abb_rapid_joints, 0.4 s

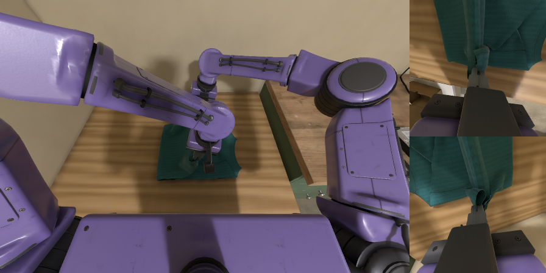R joints 114 12 64 78 -32 -77 -104, 541 28 163, 0 24 -97, 1 97 24, 3. L joints 153 -1 53 119 -15 -70 86, 321 26 160, 0 24 -97, -13 -96 -24, 4. Torso joints 707. Base. Head 0 58. Camera 119 0 608, 53 0 -85, 0 -100 0
T_ROB_R: MoveAbsJ [114.3,12.3,63.9,77.9,-31.7,-77.0,-104.0], vmax, fine, tool0;
T_ROB_R: g_MoveTo 2.6;
T_ROB_L: MoveAbsJ [153.3,-1.0,52.6,119.0,-14.7,-70.5,85.5], vmax, fine, tool0;
T_ROB_L: g_MoveTo 4.2;
Set_torso [706.8];
Set_base [0.0,0.0,0.0];
Set_head [0.1,57.9];

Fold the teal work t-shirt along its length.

T_ROB_R: MoveAbsJ [112.2,5.5,65.7,70.9,-30.0,-78.8,-106.7], vmax, fine, tool0;
T_ROB_R: g_MoveTo 0.0;
T_ROB_L: MoveAbsJ [155.0,1.6,49.7,122.3,-14.7,-69.3,86.4], vmax, fine, tool0;
T_ROB_L: g_MoveTo 0.0;
Set_base [-2.2,0.1,-2.9];
